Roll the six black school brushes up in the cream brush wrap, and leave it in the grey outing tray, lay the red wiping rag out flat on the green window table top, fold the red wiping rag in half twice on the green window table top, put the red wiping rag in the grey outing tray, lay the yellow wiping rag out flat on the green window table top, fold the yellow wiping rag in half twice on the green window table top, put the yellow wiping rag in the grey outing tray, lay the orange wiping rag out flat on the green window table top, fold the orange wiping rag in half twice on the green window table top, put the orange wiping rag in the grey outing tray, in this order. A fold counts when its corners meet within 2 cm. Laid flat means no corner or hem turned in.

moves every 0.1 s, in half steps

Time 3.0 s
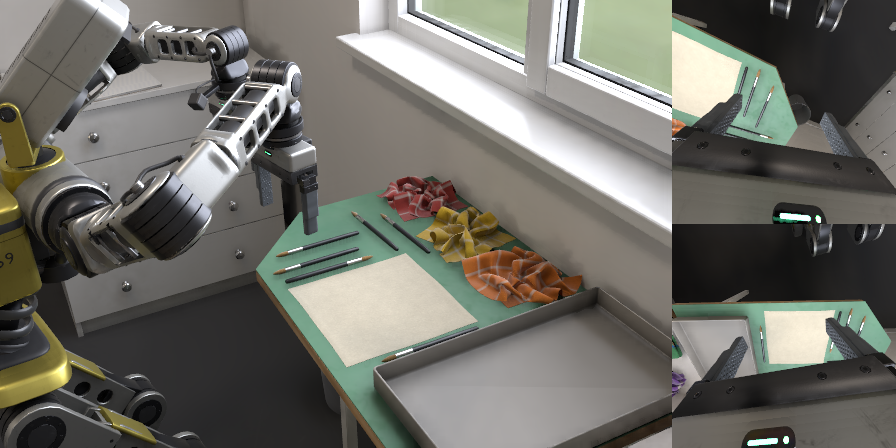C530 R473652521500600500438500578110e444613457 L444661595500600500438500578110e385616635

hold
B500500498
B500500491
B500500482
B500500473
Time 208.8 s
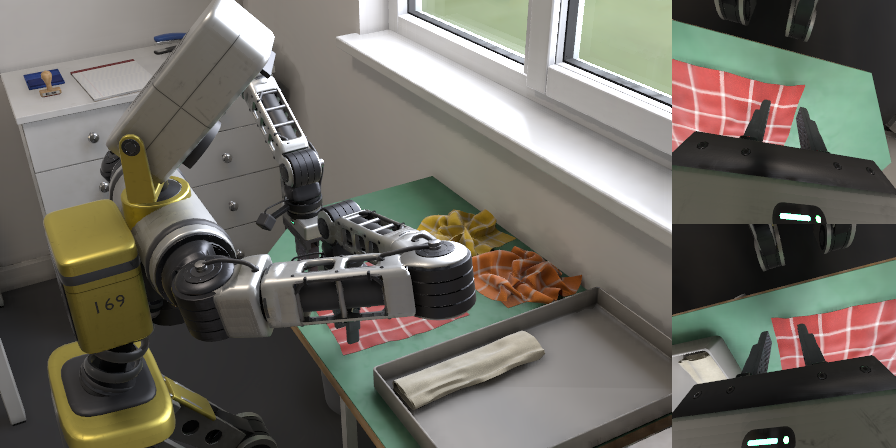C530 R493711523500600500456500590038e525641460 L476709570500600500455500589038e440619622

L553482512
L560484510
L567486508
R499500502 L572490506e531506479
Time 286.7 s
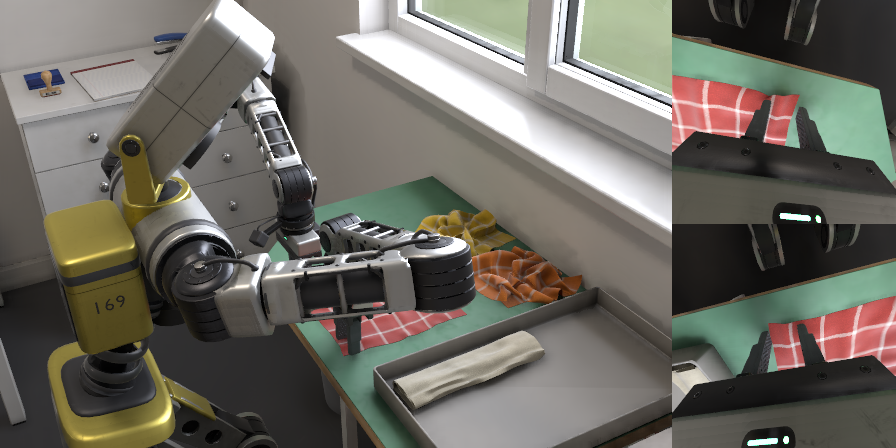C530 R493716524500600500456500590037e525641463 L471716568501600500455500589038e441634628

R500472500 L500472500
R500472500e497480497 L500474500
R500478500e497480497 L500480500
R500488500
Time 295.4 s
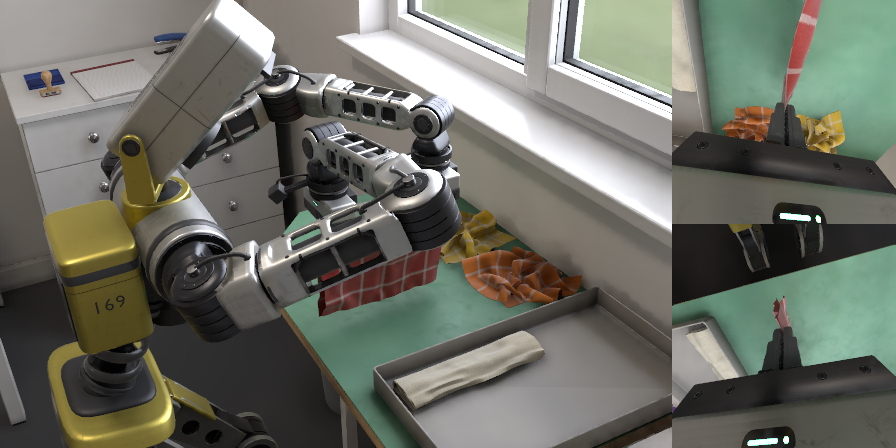C530 R488684540500600500456500590002e521624476 L532684562500600501455500589002e467629594

R501490496
L503498499
hold
L500500500
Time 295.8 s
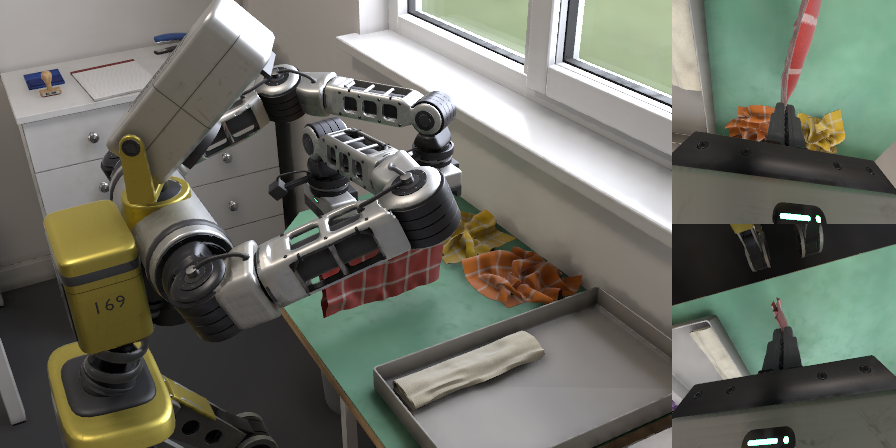C530 R488682540500600500456500590002e520623475 L532682562500600501455500589002e467628593

hold
hold
hold
hold
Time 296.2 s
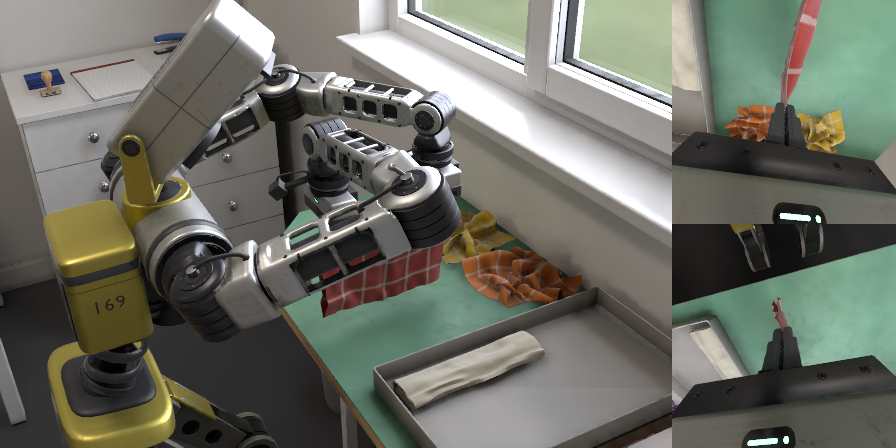C530 R488682540500600500456500590002e520623476 L532682562500600501455500589002e467628593

hold
hold
hold
hold
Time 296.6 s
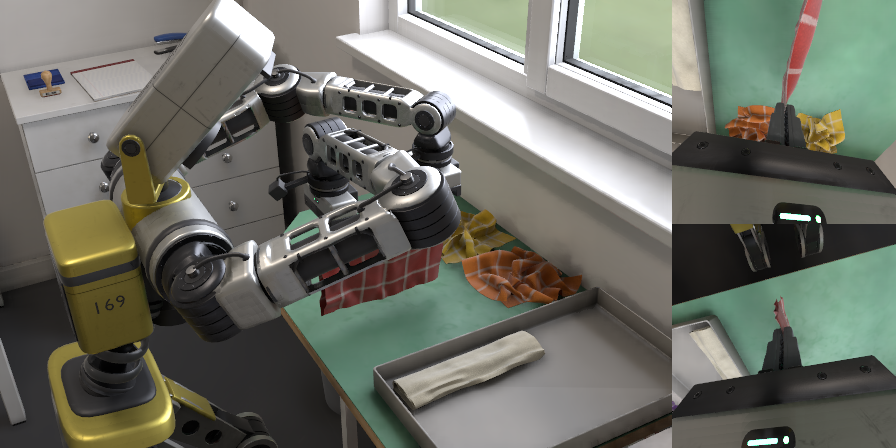C530 R488683540500600500456500590002e520623476 L532682562500600501455500589002e467628593

R499510502 L499510502
R499520504 L499522504
R499526504 L498528506
R499526504 L498526506
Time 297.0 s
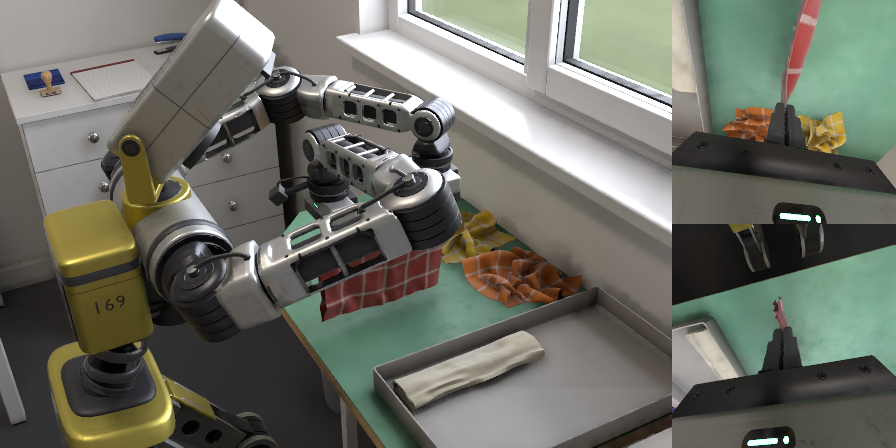C530 R488686540500600499456500590002e521625477 L532686562500600501455499589002e467630595

R499524504 L499524504
R496524505 L496524505
R494522513 L494522513
R488518521 L490518522
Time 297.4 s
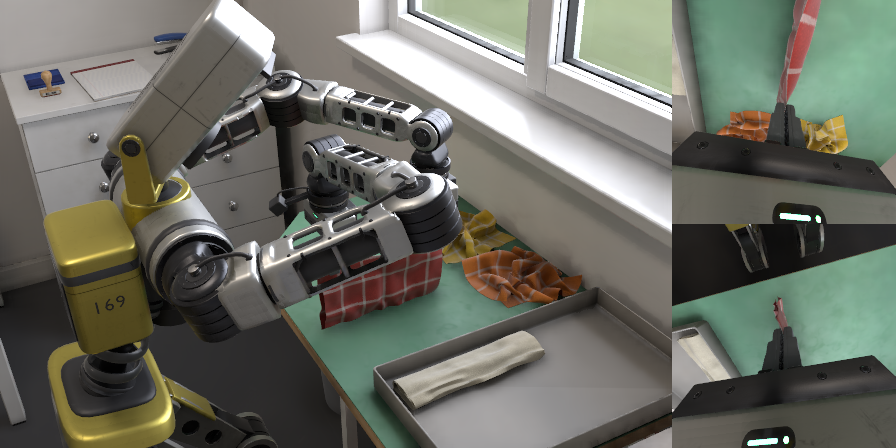C530 R487691542500600500456500590002e521627479 L531691564500600501455499589002e467632597

R489518526 L487516525498500499500
R489518526499500497500 L487518525496500499500
R487520525493500496500 L490520524492500497500
R487520525489500494500 L487520525489500496500e478506541
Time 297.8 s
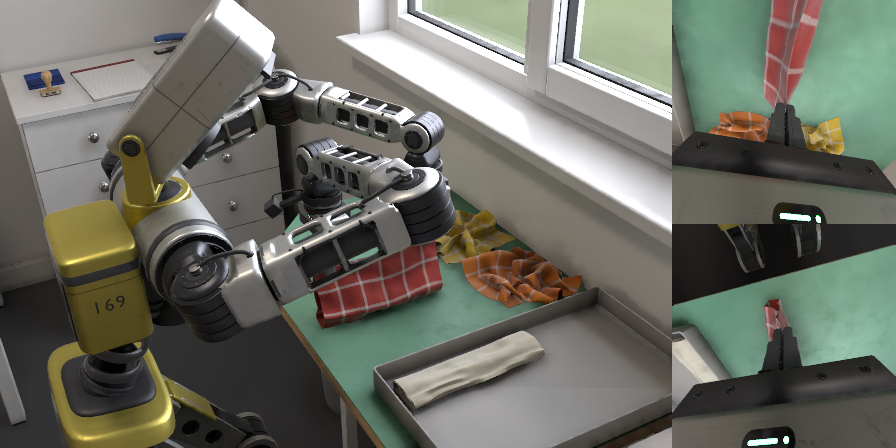C530 R485695547502600497456503590002e520629488 L528695569501600498455503589002e464634604

R488520523489500494500 L488520523487500494500
R490520522489500494500 L490520524489500494500
R490522522489500494500 L490522522489500494500
R488522523489500494500 L490522522489500494500
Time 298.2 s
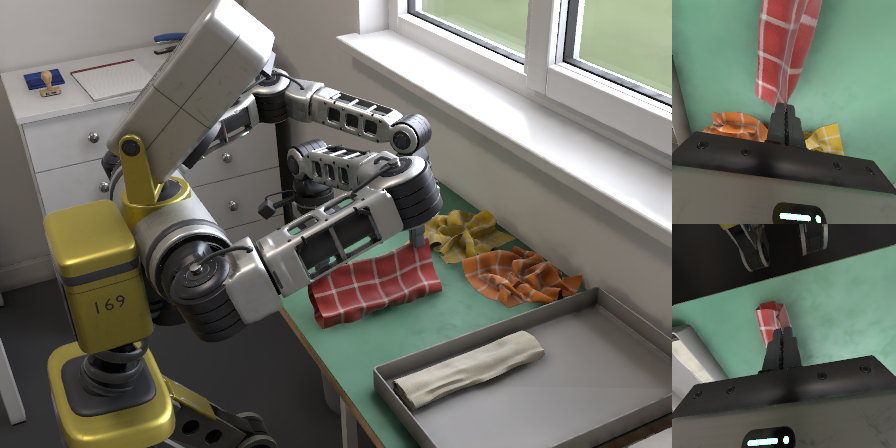C530 R482700552506599489456512589002e516630498 L526699574506599490455512589002e459636612

R488522521489500494500 L488522521489500496500
R490522522489500494500 L488522521487500495500
R490522522489500494500 L488522523487500494500
R488522521489500494500 L488522523489500494500
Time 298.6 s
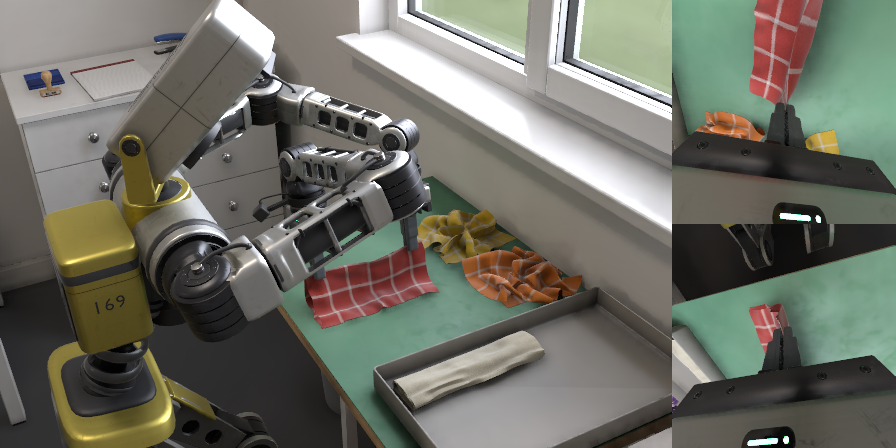C530 R480704557510598481457522588002e512632508 L523704579510598481456522587002e453641620

R488524521489500494500 L490522522489500494500
R490524522489500496500 L491524520489500494500
R488524521489500496500 L490524522489500494500
R489522520489500494500e467512540 L488524521489500494500
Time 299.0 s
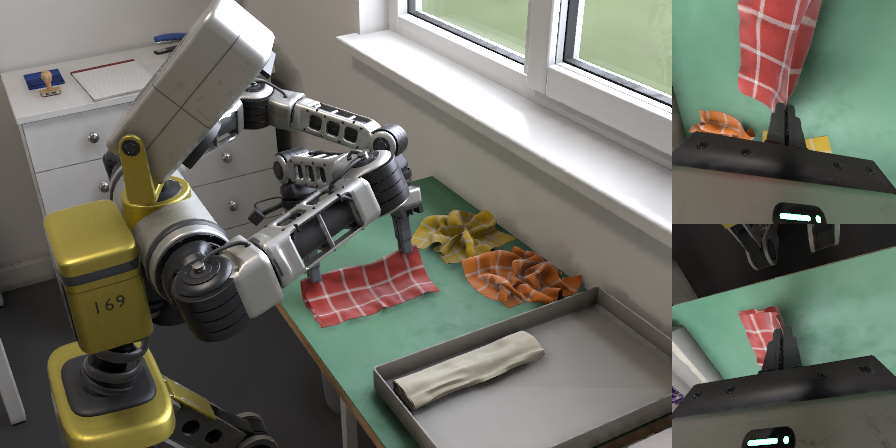C530 R478709562513595472458530586002e506636517 L521709583514595473457530585002e448645625

R489522520489500494500e466512539 L488524521487500494500
R490524522489498494500 L488524521487500494500
R490524522489498494500 L491524520489500496500
R491522520489500494500 L492520518489500496500
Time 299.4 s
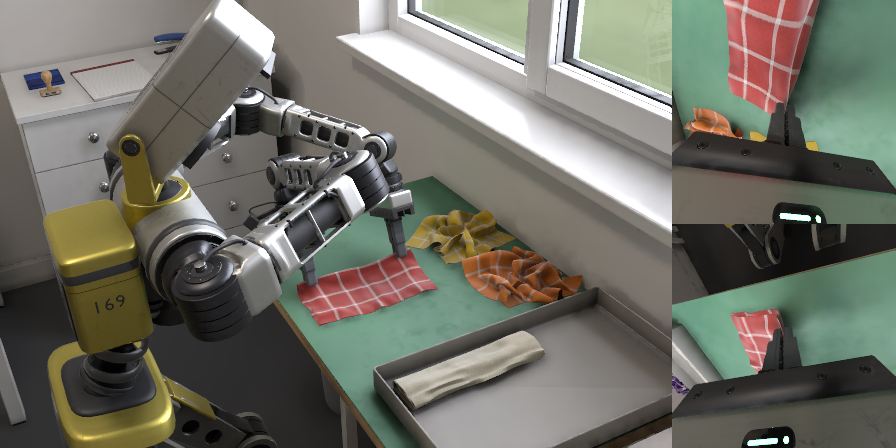C530 R475714566517592465459539582002e498640525 L519714588518592465459539582002e442651630

R494514513 L494512513
hold
L500500500
hold
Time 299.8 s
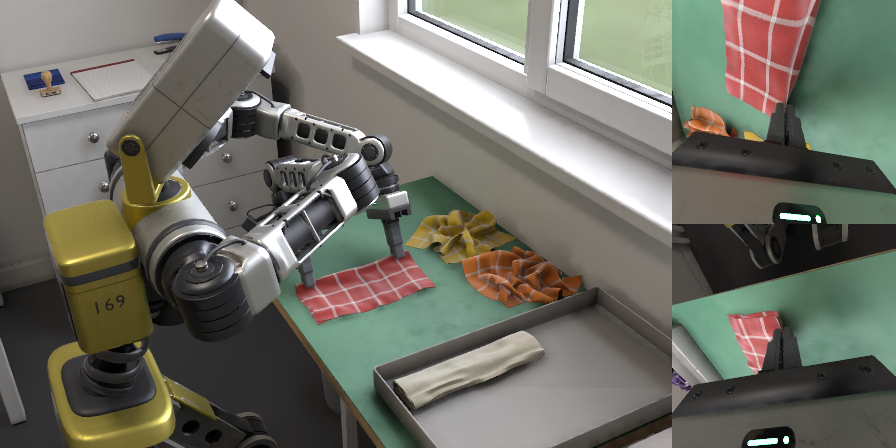C530 R475716568518591462460542581002e495642528 L518716589519591462459542581002e440652631

R499500502500500500512 L499500502502500501512
R498502506506500502500 L498502506508500503500
R494502511514500507516 L496502511514500507520
R493500514521500512500 L493500514521500512500e519474487
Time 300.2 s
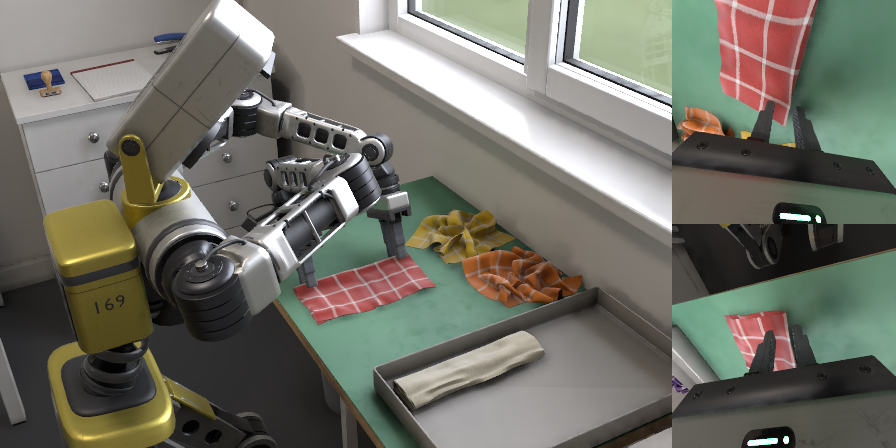C530 R474716569517593466459537583029e497642527 L518716591517593467458536583030e441651630

R492500518525500513500 L493498514523500512500e522470484
R494498511518500508500 L495498509516500508500e515474488
R499496504 L499498504508500503500e506488494
R499486502509498505500 L498486506506500502500e501490498
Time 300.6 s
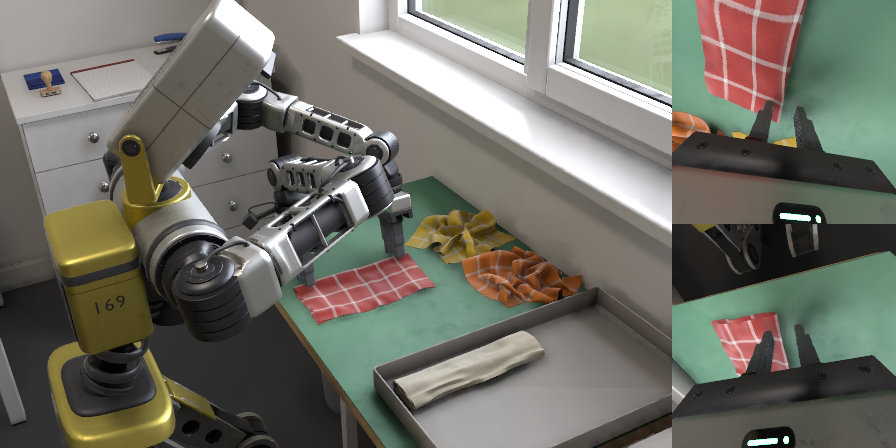C530 R473716571511597478457524587030e501641523 L517716593511597479456524587030e444646628

R499474504516494508500 L496476507505500504503
R498468506520492511500 L494468513507500504500
R496470505520492511500 L489466520507500504500
R496470505518492510500 L484464528508500503500
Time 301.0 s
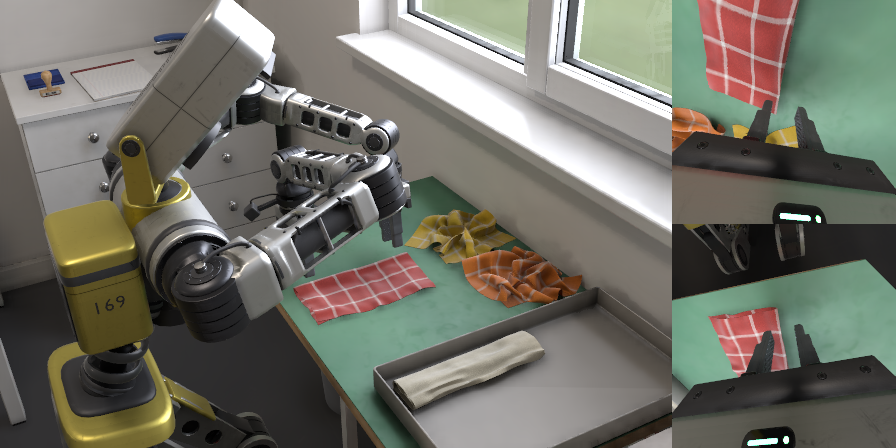C530 R472710572504600492451510587030e507638517 L515710596508598483456519588033e444643628

R498470506518490510504 L480464535508500503500
R505480504511482506500 L474468544507500504500
R511492498504472501506e509494486 L473474548507500504504
R514496496500468500500e508498488 L470480551507500504500
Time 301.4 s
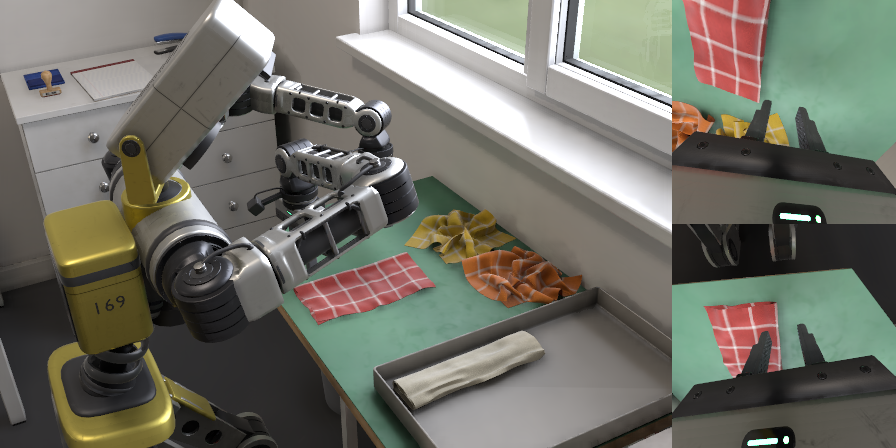C530 R473706572500600500440500580037e510637512 L510703604506599488456513589037e438639631

R516496497499468502504e508500490 L469482553509500505500
R518498496499466502500 L470486551509500505500
R523498495500466500504 L473490548508500503500
R525498496500468500500 L474492544508500503500e476488509
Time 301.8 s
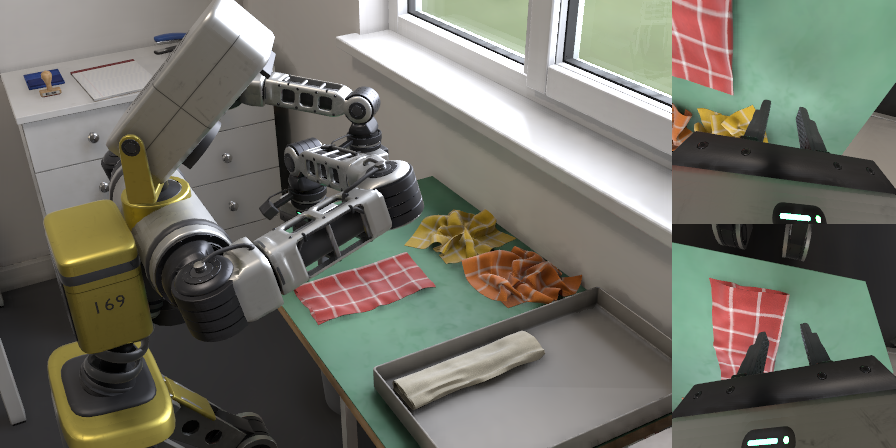C530 R477705572500600500422500563045e512637510 L504700615503600494455507589037e432637634

R525498496500468500504 L476494540507500504503
R527500494500466500500 L480494533507500504500
R529502495500466500503 L485498526507500504500
R530502493500468500500 L492500516
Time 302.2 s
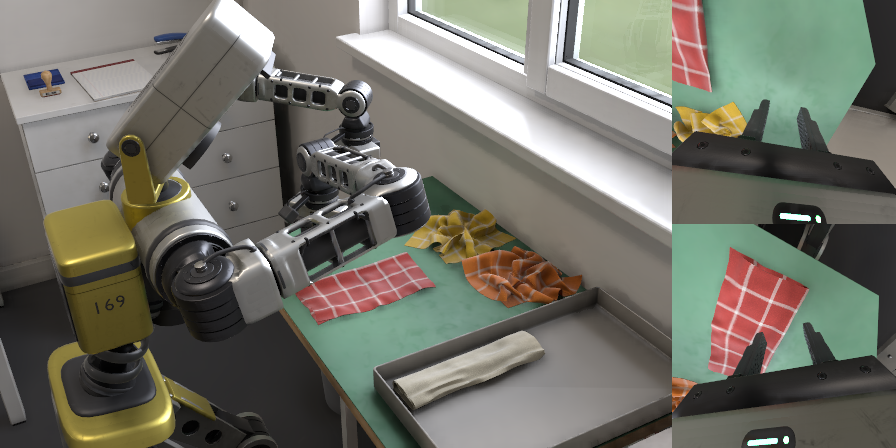C530 R483705571499600500409499542052e514639507 L499698622501600499455501589040e428636635

R530502493501468498504 L498500506
R529504495501466498500
R529506495500466500504
R530506493500468500500
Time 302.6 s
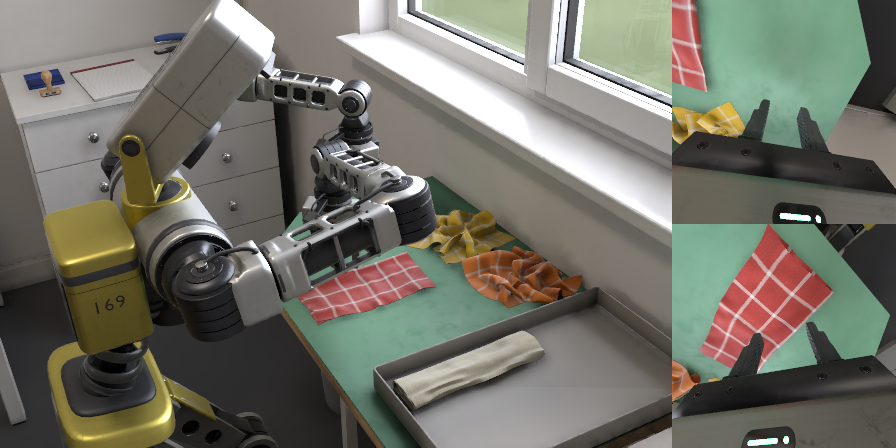C530 R489706569500600500402500518060e517640503 L499698623500600500455500589040e428636635

R529506495500468500504e506500487
R527506496500466500500
R527506496498466499503
R525506494498468499500
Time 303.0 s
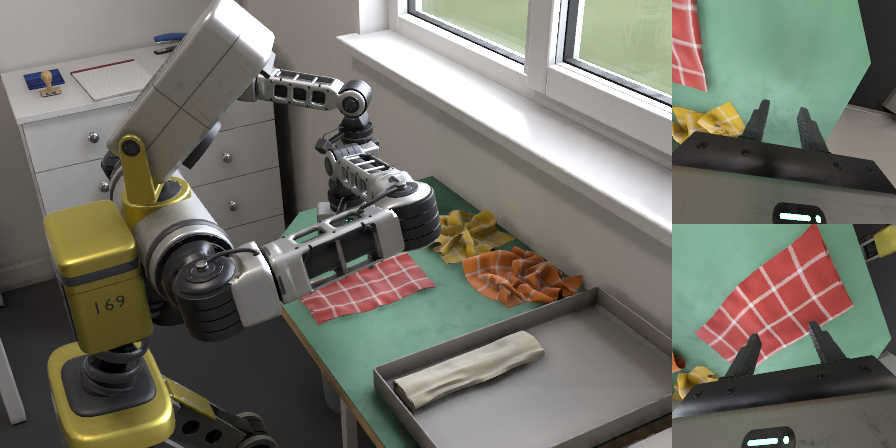C530 R495707568500600500400500494067e518641501 L499698623500600500455500589040e428636635

R523506495500468500504
R520506496502466501500
R518506498500466500504
R513506498500468500500
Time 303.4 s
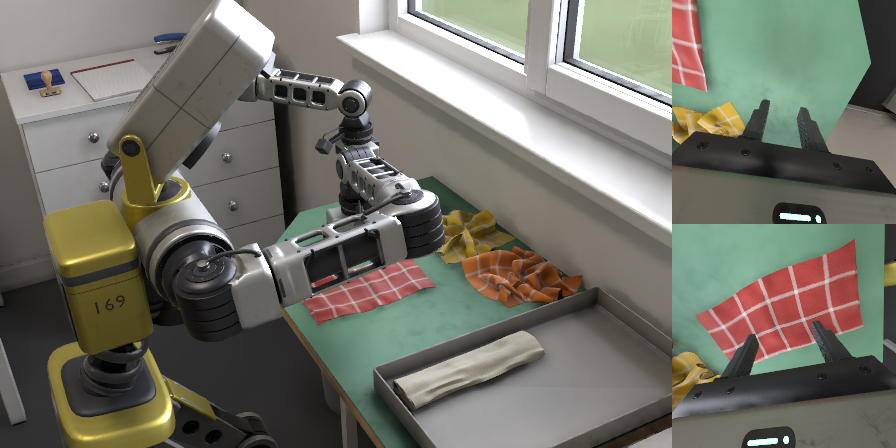C530 R500708568500600500405500469075e519643499 L499698623500600500455500589040e428636635

R511504498500470500500
R507502498501480498500
hold
R500500500
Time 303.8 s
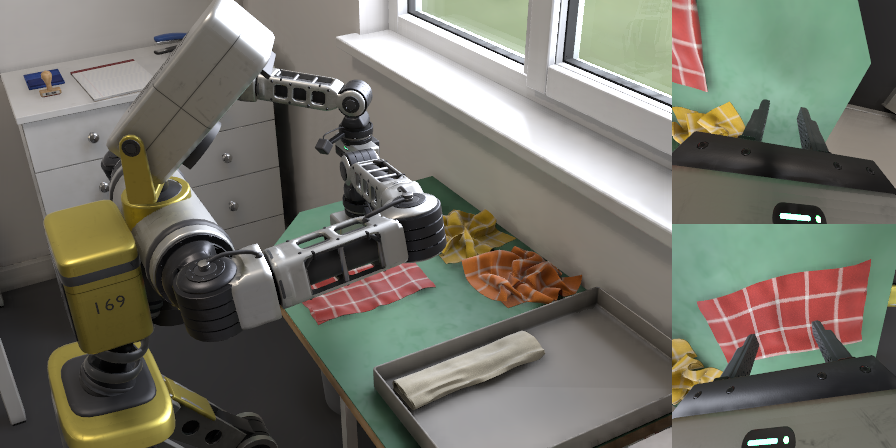C530 R501709567500600500410500456075e520644498 L499698623500600500455500589040e428636635

hold
R500502500
R500508500
R498518499
R498524499
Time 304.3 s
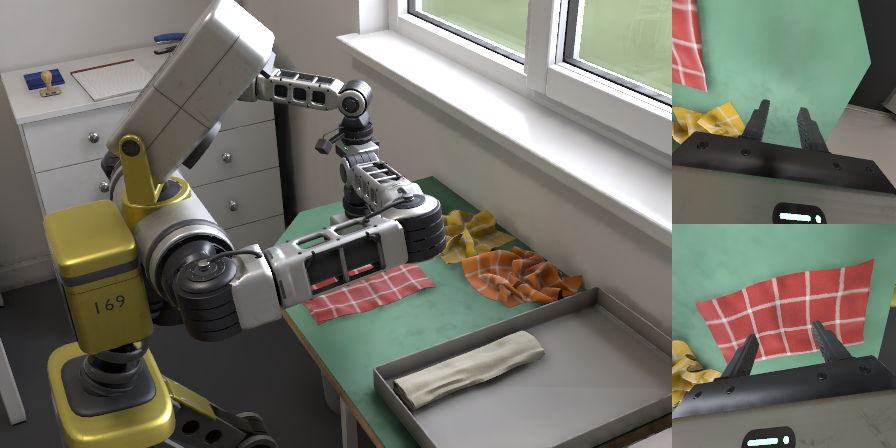C530 R501711567500600500410500456075e520645498 L499698623500600500455500589040e428636635

R498528499e500506500
R501526498
R501522498
R500516500
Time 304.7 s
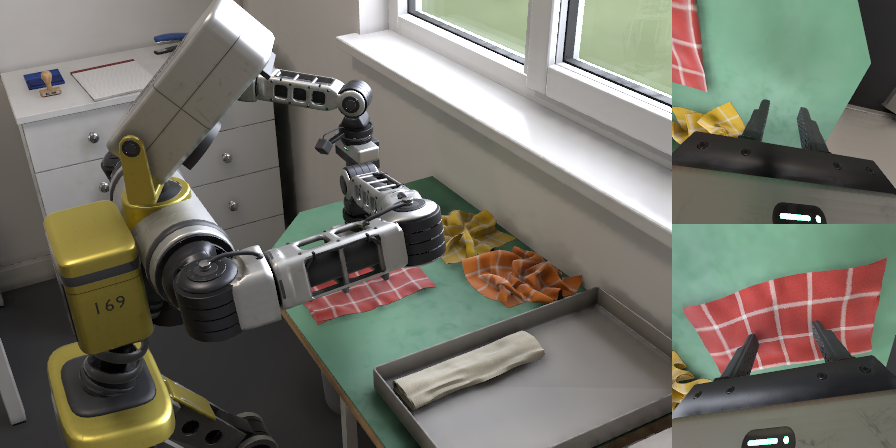C530 R501716567500600500410500456075e520647499 L499698623500600500455500589040e428636635

R500512500
R500510500
R500508500
R500504500
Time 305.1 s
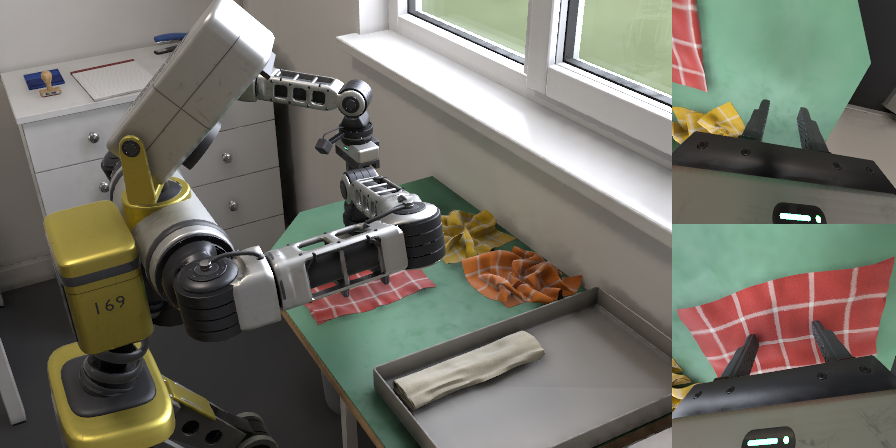C530 R501718567500600500410500456075e519648499 L499698623500600500455500589040e428636635

R500504500500500500492
hold
hold
hold
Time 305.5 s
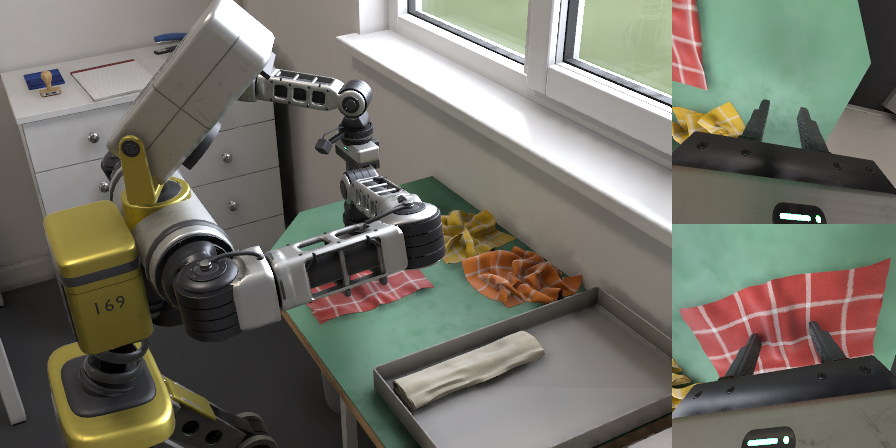C530 R501718567500600500410500456067e519648499 L499698623500600500455500589040e428636635

R500504500500500500493
hold
R500504500500500500492
hold
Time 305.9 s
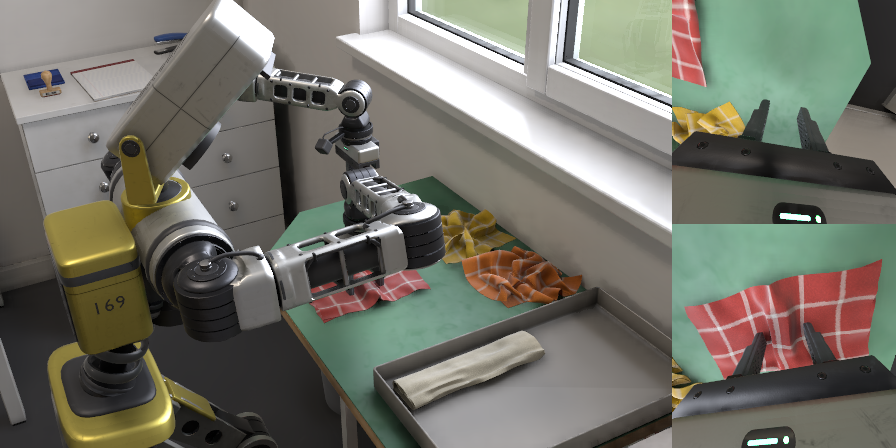C530 R501718567500600500410500456053e519648499 L499698623500600500455500589040e428636635

R501504498500500500494
hold
hold
R500504500500500500492
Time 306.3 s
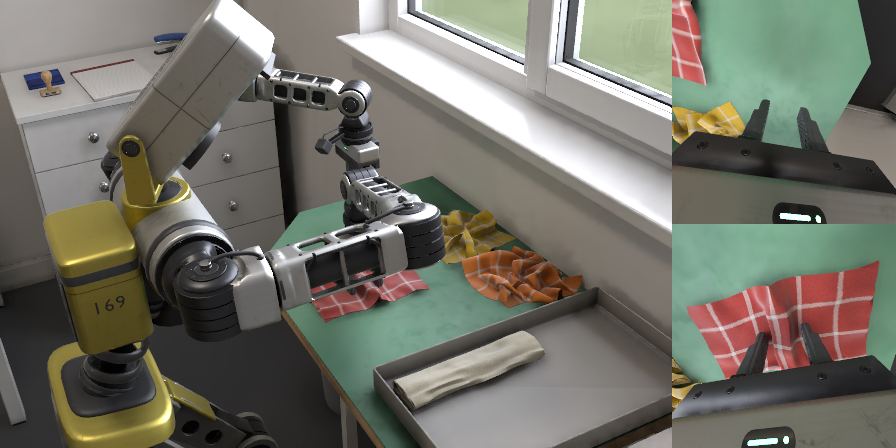C530 R501718567500600500410500456039e520648499 L499698623500600500455500589040e428636635

hold
R500504500500500500494
hold
R501504498500500500492
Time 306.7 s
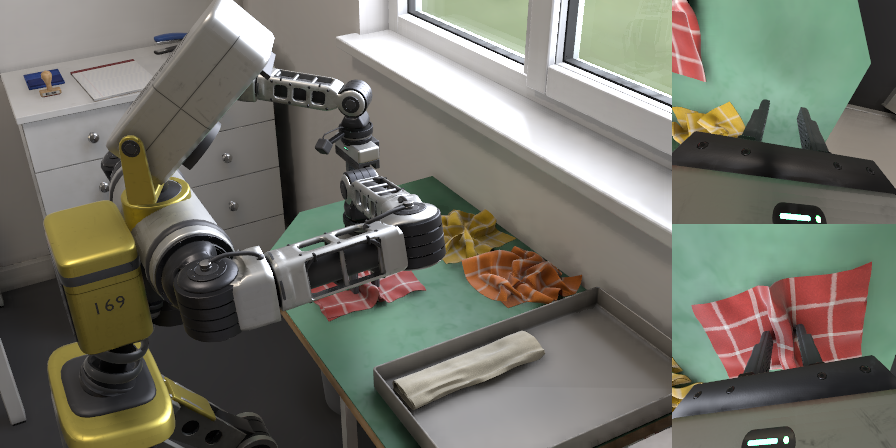C530 R501718567500600500410500456026e520648499 L499698623500600500455500589040e428636635

hold
hold
R500504500498500499493
hold
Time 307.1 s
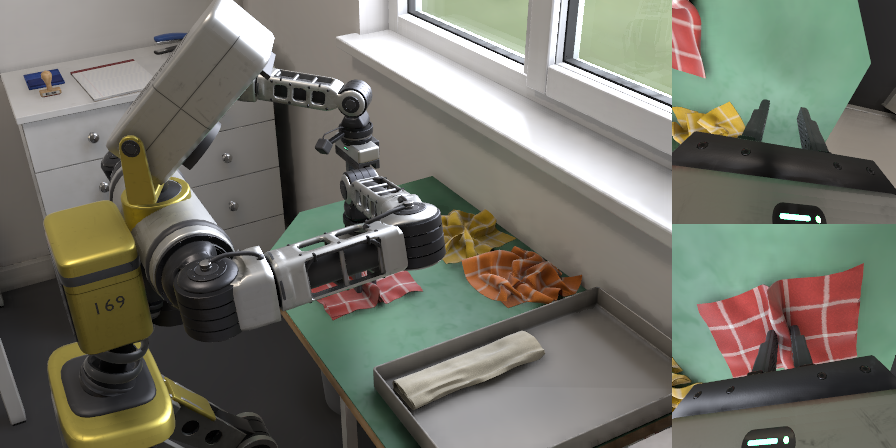C530 R501718567500600500410500456019e520648499 L499698623500600500455500589040e428636635

hold
hold
R500504500500500500493
hold
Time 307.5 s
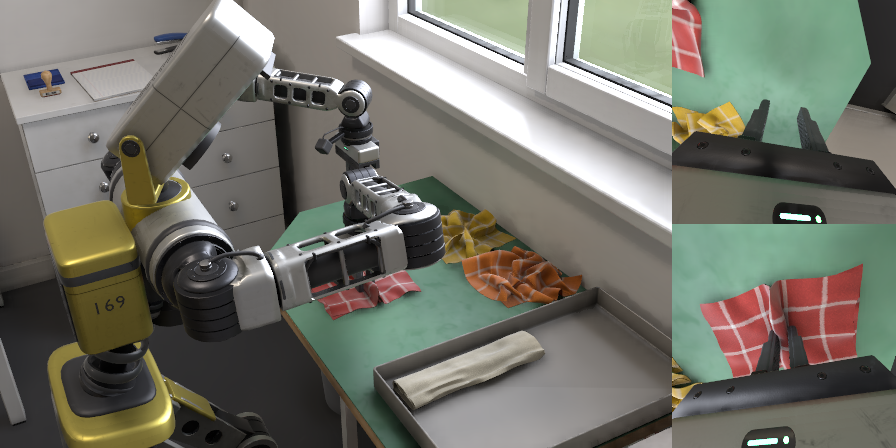C530 R501718567500600500410500456013e519648499 L499698623500600500455500589040e428636635

hold
hold
R501504498499500502494
R501504498499500502494
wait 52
R500500500
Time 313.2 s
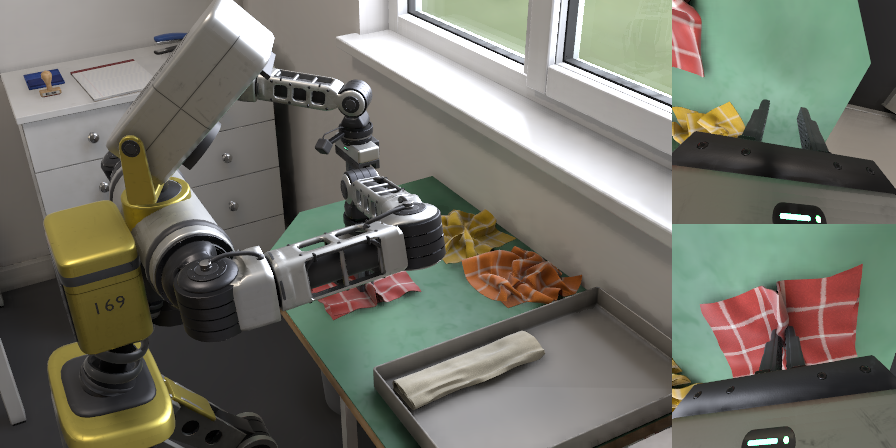C530 R501718567500600500410500456007e520648499 L499698623500600500455500589040e428636635

R500496500
R500490500
R502486501
R502482501
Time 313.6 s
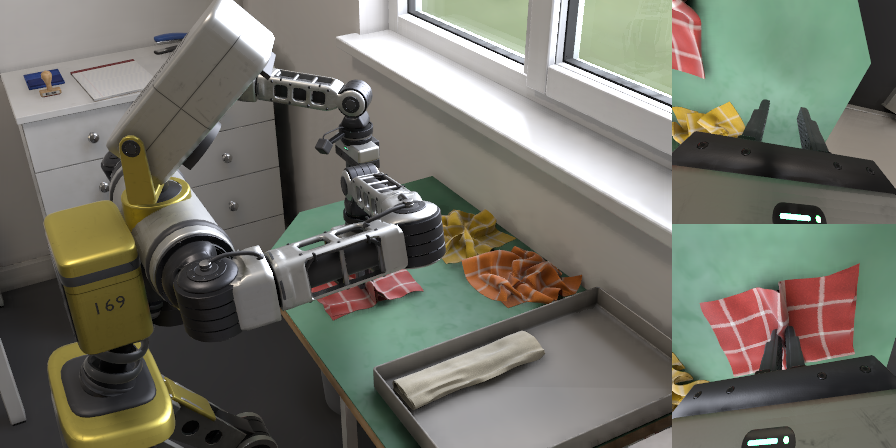C530 R501716567500600500410500456007e519647499 L499698623500600500455500589040e428636635

R502480501
R500480500
R500482500
R500482500
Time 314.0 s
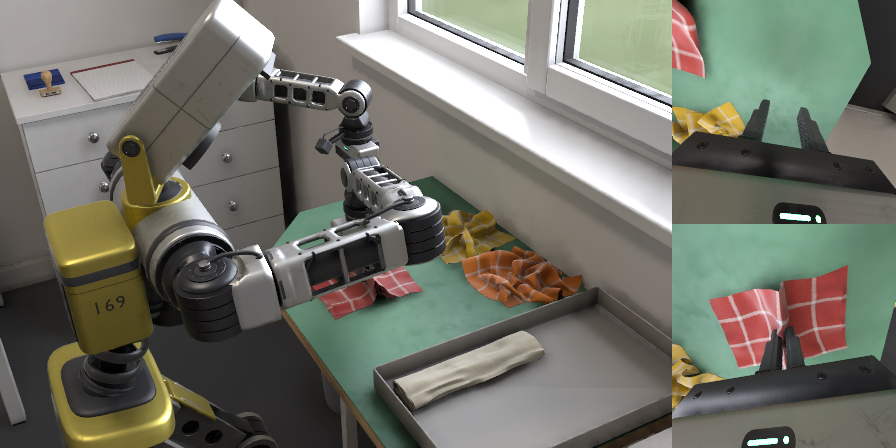C530 R501712567500600500410500456007e520645498 L499698623500600500455500589040e428636635

R500484500
R500486500
R502490501
hold
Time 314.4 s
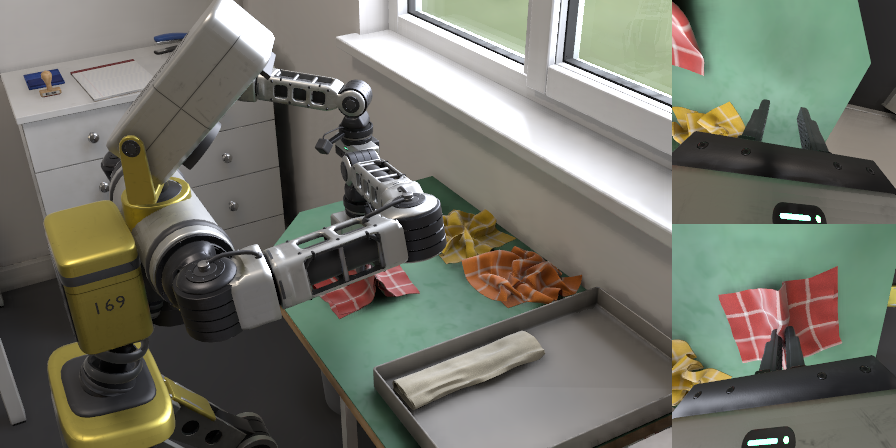C530 R501709567500600500410500456007e520644498 L499698623500600500455500589040e428636635

R500498500
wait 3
R502492501
R502484501
R504476501
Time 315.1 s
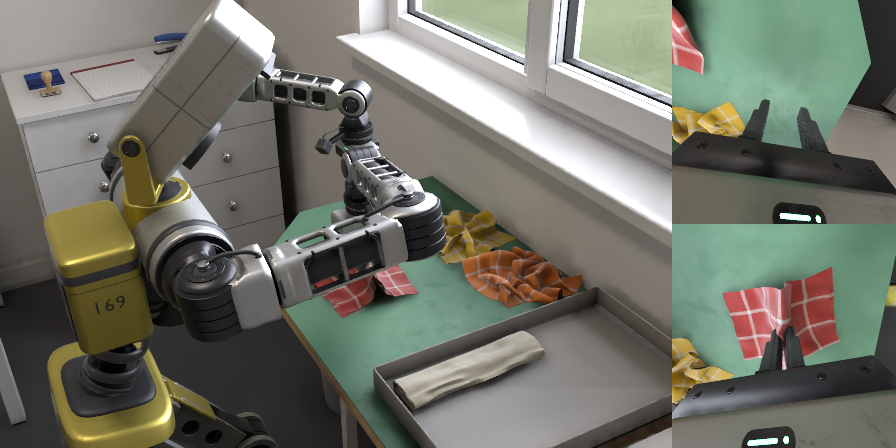C530 R502707567500600500410500456007e519643498 L499698623500600500455500589040e428636635

R506474502
R509470505
R511468506e496476499
R513464506e495474502
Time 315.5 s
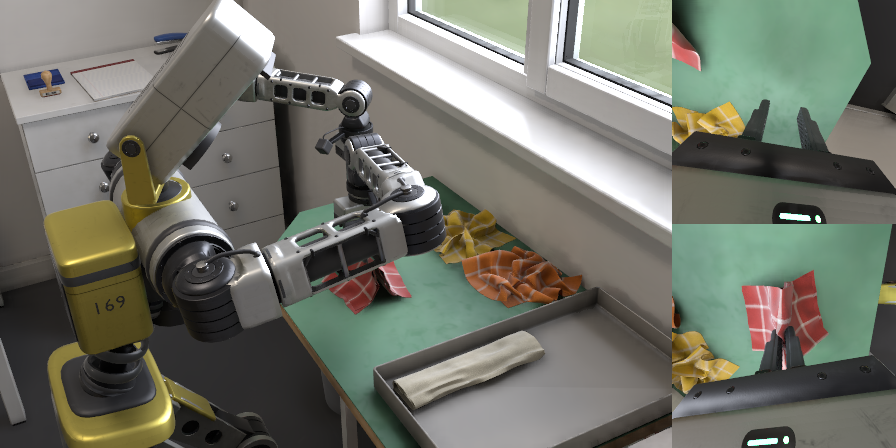C530 R503701568500600500410500456007e519640498 L499698623500600500455500589040e428636635

R516464508e496484505
R518466510e496490505
R521470512e494486504
R523472512e494488506
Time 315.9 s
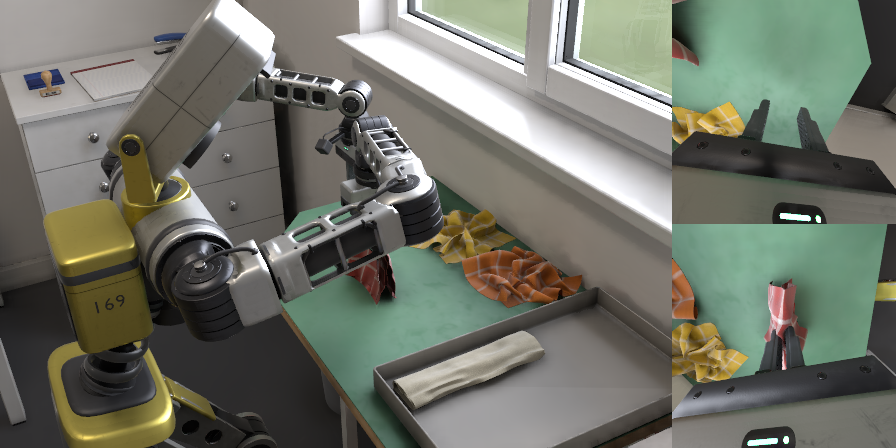C530 R507694570500600500410500456007e518636499 L499699623500600500455500589040e428636635

R524474510
R522478510
R522482510
R520488509
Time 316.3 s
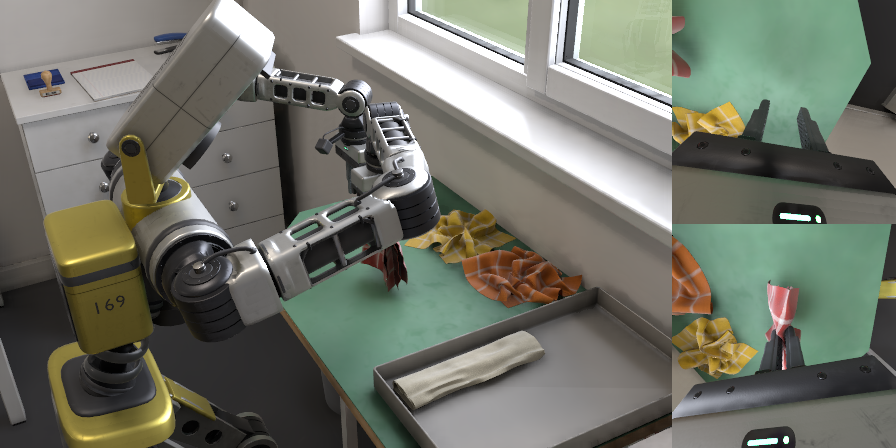C530 R512689572499600500410499456007e517635500 L499698623500600500455500589040e428636635

R516492508
R509496505501500498500
hold
hold
